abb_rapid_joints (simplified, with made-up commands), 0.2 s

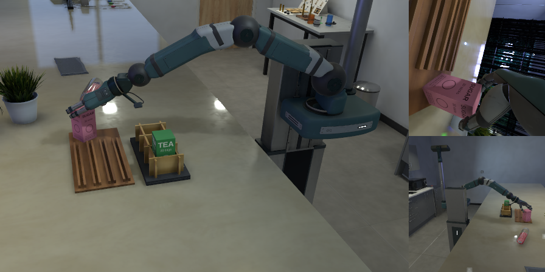R joints 103 57 63 -2 -66, -147 -798 1117, -67 -46 -59, 56 -83 0, 76, tips 15 1 125, 24 92 125, 6 92 125. Torso joints 763. Base. Camera 1147 -828 1712, -82 30 -48, 31 95 5
MoveAbsJ [102.8,57.2,63.2,-2.4,-66.2], v10, fine, tool0;
g_MoveTo 75.9;
Set_thumb [14.8,1.4,124.5];
Set_index [24.1,92.3,125.3];
Set_middle [6.4,92.2,125.3];
Set_torso [762.8];
Set_base [0.0,0.0,0.0];

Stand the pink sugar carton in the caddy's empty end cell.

MoveAbsJ [102.7,58.4,63.4,-3.8,-66.2], v80, fine, tool0;
g_MoveTo 76.6;
Set_thumb [14.9,0.8,124.5];
Set_index [24.0,92.5,125.3];
Set_middle [6.3,92.4,125.3];
